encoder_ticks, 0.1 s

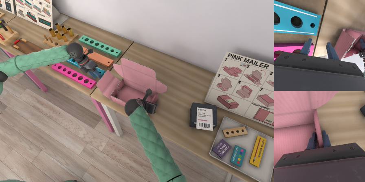R joints 98 42 -99 107 56 -72 58, 878 -146 27, 64 -4 -77, 18 -96 20, 20. L joints 83 53 -74 101 101 -79 57, 810 228 45, 9 -43 -90, 16 -88 44, 50. Torso joints 444. Base. Camera 502 -427 959, 36 37 -86, 64 -76 -7
3167,2522,925,3269,2685,1225,2711,20,2993,2647,1209,3192,3199,1153,2701,50,444,0,0,2048

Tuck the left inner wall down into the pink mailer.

3156,2523,915,3273,2644,1236,2730,17,2972,2635,1226,3193,3211,1194,2704,50,443,0,0,2048
